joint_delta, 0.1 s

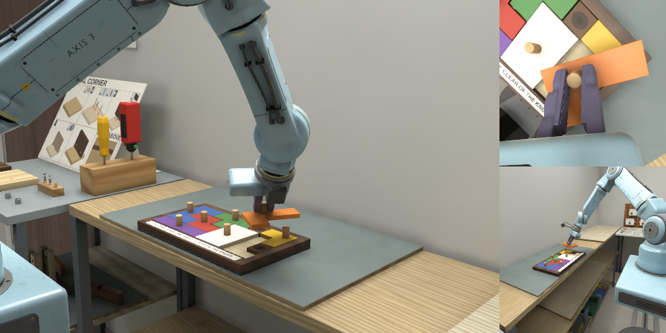R joints 43 47 32 108 24 28 67, 587 -78 101, 32 49 -81, 83 -55 0, 13. Torso joints 537. Base. Camera -116 -781 413, 66 71 -23, 73 -68 1

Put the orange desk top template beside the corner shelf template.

R498517500483391606405497
